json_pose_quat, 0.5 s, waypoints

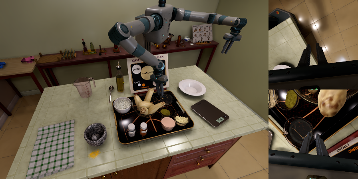R 324 -504 59, 25 -3 -97, -96 13 -25, 20. L 669 177 230, -7 -3 -100, 88 47 -8, 20. Base. Camera 565 -1285 777, -41 64 -65, 85 53 -1
{"right": {"position": [0.324, -0.504, 0.059], "rotation": [0.083, -0.655, 0.746, -0.093], "gripper": 0.020}, "left": {"position": [0.669, 0.177, 0.230], "rotation": [0.021, -0.515, -0.856, 0.032], "gripper": 0.020}, "base": [0.000, 0.000, 0.000]}

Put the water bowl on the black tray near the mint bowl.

{"right": {"position": [0.321, -0.504, 0.076]}}
